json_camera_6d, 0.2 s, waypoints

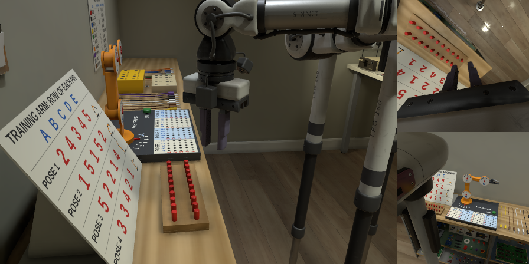R 30 17 644, -1 93 38, 87 20 -45, 23. Camera 430, 1 -93 -37
{"arm": {"position": [0.030, 0.017, 0.644], "rotation": [0.496, -0.324, 0.806, 0.868, 0.198, -0.455], "gripper": 0.023}}

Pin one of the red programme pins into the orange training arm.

{"arm": {"position": [0.023, 0.051, 0.649], "rotation": [0.346, -0.352, 0.870, 0.938, 0.143, -0.315], "gripper": 0.023}}
